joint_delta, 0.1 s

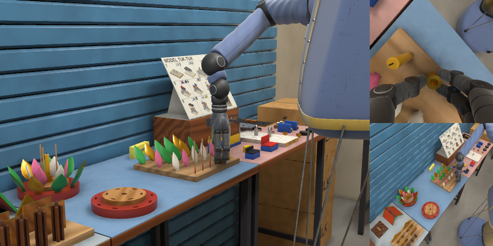R joints 100 74 -133 132 -62 -20 36, 436 -438 25, 0 0 -100, -28 96 0, 16, tips 0 -19 176, 15 21 178, -15 19 178. Torso joints 811. Base. Camera 274 1370 503, 16 -97 -19, -99 -16 -1

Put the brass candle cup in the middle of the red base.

R504508518510478509509485t500511496i500491497m500492497 T499 B500500500
